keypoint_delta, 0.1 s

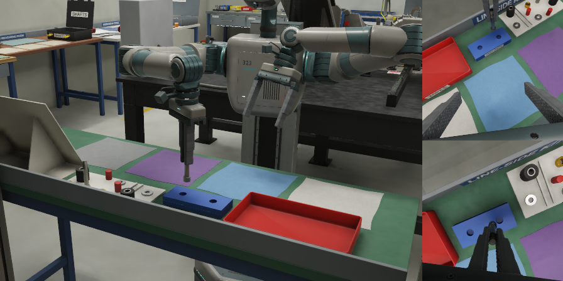R -62 498 1226, 0 100 0, -52 -1 85, 13. L 165 419 1374, -35 89 -29, -64 0 77, 128. Base. Camera 645, 1 34 94, 100 -1 0

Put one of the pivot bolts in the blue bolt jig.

R554501481497499503502499495 L500500500
